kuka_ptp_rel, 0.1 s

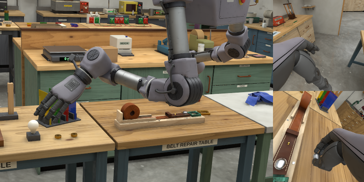R joints -2 36 71 74 -54 -68, 389 -471 74, -1 0 -100, 76 65 -1, 16, tips 15 30 124, 22 61 126, 5 62 125, -12 43 55, -28 40 51. L joints -23 6 119 -38 -80 115, 328 412 247, 48 9 -87, 17 -99 0, 96, tips 15 12 123, 26 -105 124, 5 -106 125, -16 -106 122, -40 -102 103. Torso joints 723. Base. Camera -661 1327 682, 56 -79 -26, -80 -59 6

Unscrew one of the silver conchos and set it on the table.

R: PTP_REL {A1 0.99, A2 -2.19, A3 -3.25, A4 -2.69, A5 3.61, A6 2.78}
R: GRIP(1.6)
